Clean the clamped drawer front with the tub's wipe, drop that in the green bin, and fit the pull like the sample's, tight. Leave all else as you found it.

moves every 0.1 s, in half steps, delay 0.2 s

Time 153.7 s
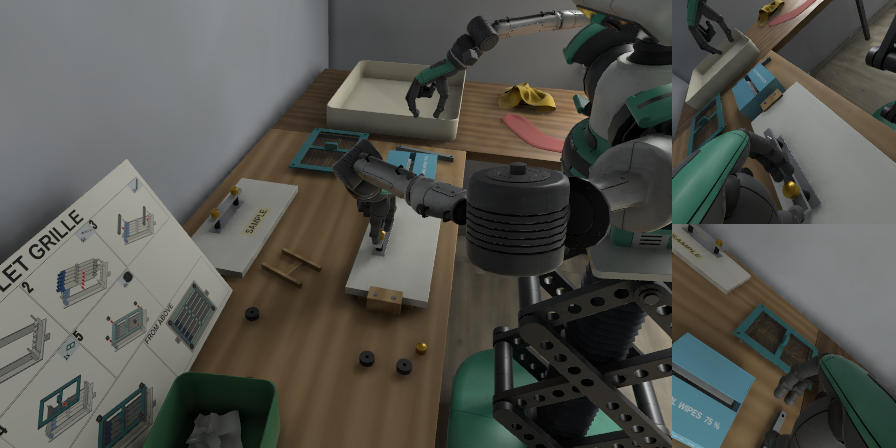C535 R557620545500600500403500525034t514523624i524571626m507572626r490540566l479539560e663566562 L521641444501600499473499404032t515477624i524430626m507430625r490460566l479461560e544568352

L502500499500436500500e512452500
L502500499500440500500e508476498
Re500504500 L503500501500436500500e504514488
Re500504500 L500500500500430500500i500499500e501544486
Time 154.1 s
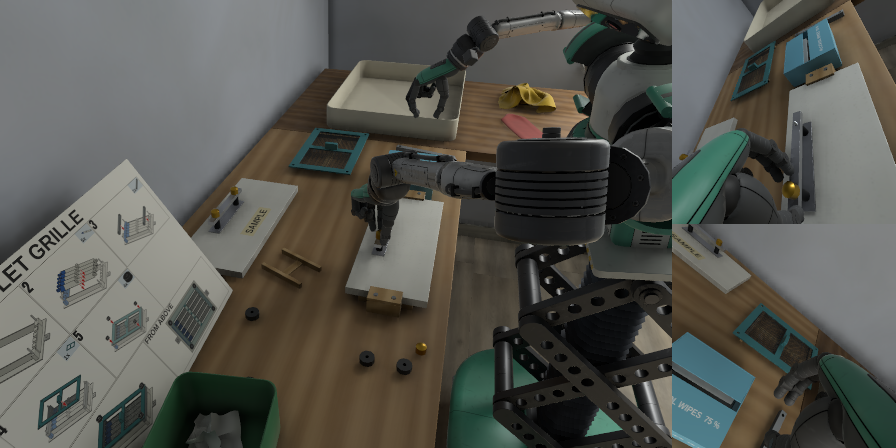C535 R557620546500600500403500525034t514523624i524571626m507572626r490540566l479539560e663566562 L522641444501600500525499403032t515477624i524430626m507430625r490460566l479461560e548557348

L497500499500426500500e495558491
L496500498498416501500
L497498499498400501500
L499498503499390503500t500495500i500506500m500504500
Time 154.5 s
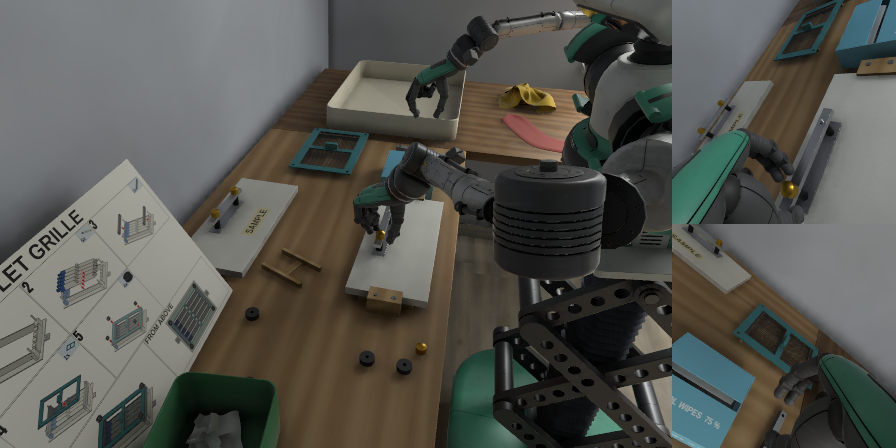C535 R557620545500600500403500525034t514523624i524571626m507572626r490540566l479539560e663567562 L522641444502600500569498427032t515477624i524430626m507430625r490460566l479461560e549564345

L499498503499386503500
L499500503498384501500i500506500m500505500e454516602
L500500500497384499500t500496500i500506500m500505500
L501500502497396499500i500506500m500505500e474516593
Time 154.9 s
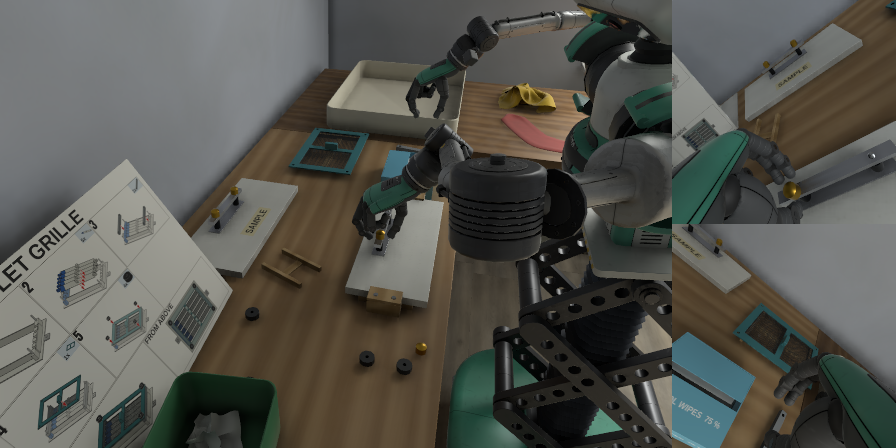C535 R557620545500600500403500525034t514523624i524571626m507572626r490540566l479539560e663566562 L522641444501600501600499498024t515473624i524435626m507433625r490460566l479461560e541569358

L503498501497418499500t500496500i500506500m500505500e485490577
L503498501497446499500t500496500i500506499m500505500e493476554
L502498499497474499500t500499500i500501499m500505500
Lt500501500m500505500
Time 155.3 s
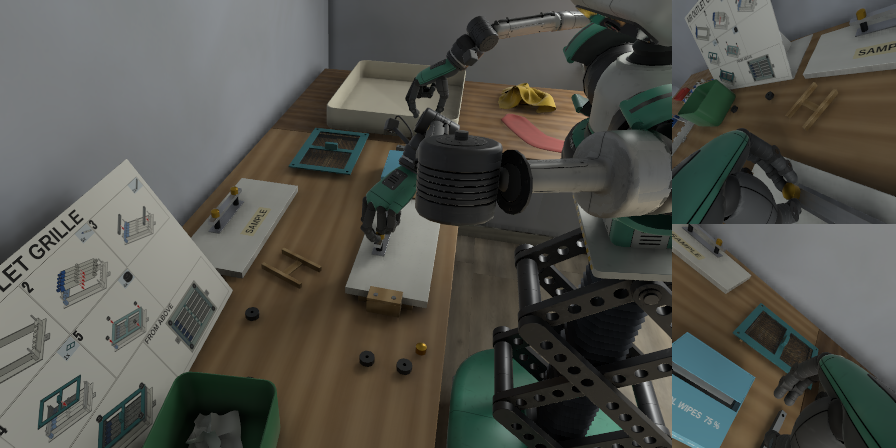C535 R557620546500600500403500525034t514523624i524571626m507572626r490540566l479539560e663567562 L522641444501600501579499561014t515470624i524441626m507439625r490460566l479461560e535571377

Lt501496499i499504499m500501499
Lt501488497i499508498m499503498r500499498l500500498
L500500500500514500500t501485496i498509498m499504498r500500497
L500500500500536500500m500504498r500500497l501500497
